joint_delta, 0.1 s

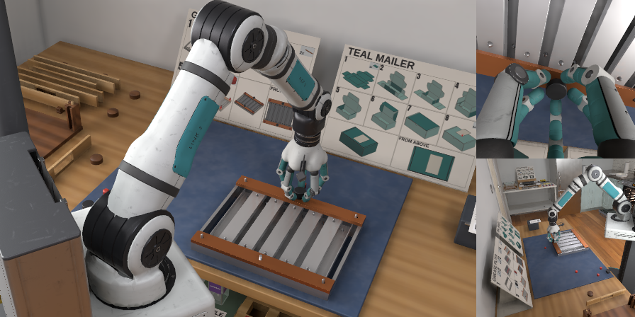R joints -23 38 99 0 43 -63, 574 215 869, 0 0 -100, 7 100 0, 34, tips 0 -25 147, 24 -8 147, 15 21 147, -15 21 147, -24 -8 146. Torso joints 663. Base. Camera -183 -720 1833, 42 69 -59, 87 -50 4

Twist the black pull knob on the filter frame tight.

R499500499496501244501t500500500i500500500m500501501r500500500l499500500 B500500500
